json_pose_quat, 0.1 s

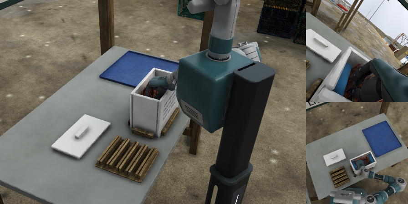R 437 -47 171, 21 14 -97, 86 44 25, 6, tips 15 36 124, 23 57 126, 7 57 126, -10 41 58, -22 40 53. Base. Camera -558 764 1063, 63 -52 -58, -61 -79 4
{"arm": {"position": [0.437, -0.047, 0.171], "rotation": [0.051, 0.518, 0.846, 0.116], "gripper": 0.006, "thumb": [0.015, 0.036, 0.124], "index": [0.023, 0.057, 0.126], "middle": [0.007, 0.057, 0.126], "ring": [-0.010, 0.041, 0.058], "little": [-0.022, 0.040, 0.053]}, "base": [0.000, 0.000, 0.000]}

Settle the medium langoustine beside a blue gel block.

{"arm": {"position": [0.436, -0.046, 0.171], "rotation": [0.047, 0.508, 0.852, 0.117], "gripper": 0.000, "thumb": [0.016, 0.042, 0.123], "index": [0.023, 0.053, 0.124], "middle": [0.006, 0.053, 0.125], "ring": [-0.010, 0.041, 0.059], "little": [-0.021, 0.040, 0.053]}}
